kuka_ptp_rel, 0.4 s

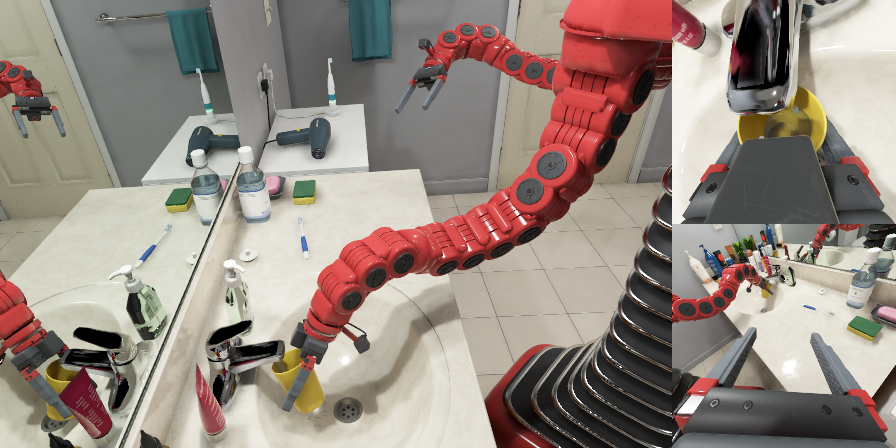R joints 49 23 -33 9 47 -35 129, 591 88 1088, -17 89 -43, 95 5 -29, 80. L joints 82 12 -14 18 -24 -25 -31, 341 768 790, 14 54 -83, 70 -65 -30, 69. Torso joints 665. Camera -167 1050 1543, 63 -54 -56, -69 -72 -8

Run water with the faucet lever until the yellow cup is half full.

L: GRIP(64.0)
